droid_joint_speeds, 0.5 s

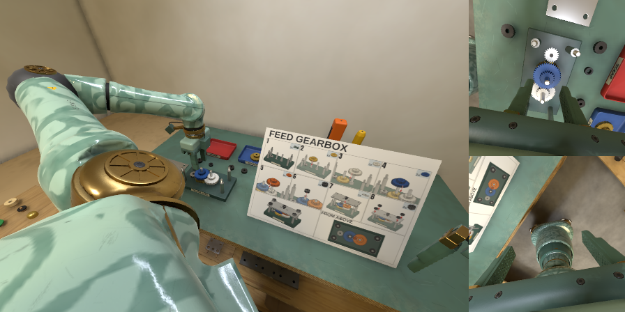R joints 123 18 -96 107 -101 102 -126, 410 -26 249, 0 0 -100, 0 -100 0, 110. L joints 74 119 -83 119 117 -84 -26, 242 558 112, 0 0 -100, 77 64 0, 44. Torso joints 278. Base. Head 62 39. Camera 131 76 524, 37 69 -63, 88 -47 0

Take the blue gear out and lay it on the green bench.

[0.00, 0.00, 0.00, 0.00, 0.00, 0.00, 0.00, 0.00, -0.02, -0.11, -0.24, -0.06, -0.25, 0.29, -0.06, 0.60, 0.000, 0.000, 0.000, 0.000, 0.00, 0.00]
